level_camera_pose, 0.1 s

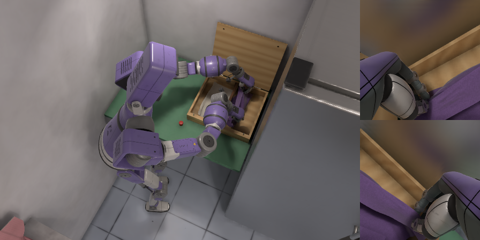R 275 1588 873, -1 100 2, 98 1 -19, 0, tips 17 41 123, 23 56 125, 6 55 124, -10 43 56. L 348 1595 1060, 0 100 2, -96 -1 29, 0, tips 16 -39 123, 23 -51 125, 6 -51 124, -10 -43 56. Base. Camera 1687, -2 88 48, 100 2 0
R569897468499600502598501481000t500500500i500500500m500500500r500500500 L587899515500600502404499529000t500500500i500500500m500500500r500500500 B500500500

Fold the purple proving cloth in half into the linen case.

R566884470500600504598501479000t500508497i499494498m500495498 L585888517501600504406500533000t500493498i499505498m500504498r500501501
